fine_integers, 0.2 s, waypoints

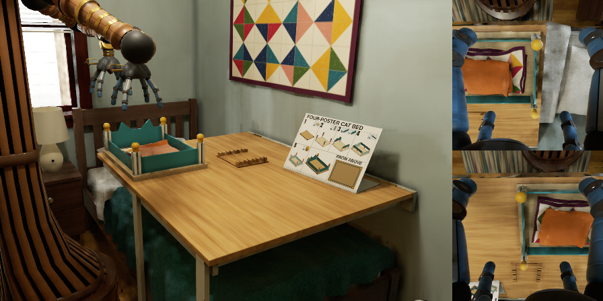R 387 -208 349, -1 0 -100, 71 70 -1, 195, tips 0 -110 179, 110 0 179, 0 110 179, -110 0 179. L 389 190 349, 0 0 -100, -70 71 0, 195, tips 0 110 179, 109 0 179, 0 -109 179, -110 0 179. Base. Camera -181 -1853 645, 51 81 -29, 85 -53 2
38717,-20819,34885,-12058,-28946,119,19540,0,-10987,17910,10995,-33,17859,-8,10978,17884,-10991,-44,17861,38949,19044,34879,11953,-29030,34,19540,0,11008,17876,10913,-39,17866,-10,-10930,17860,-10983,19,17863,0,0,0

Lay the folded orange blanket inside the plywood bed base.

done
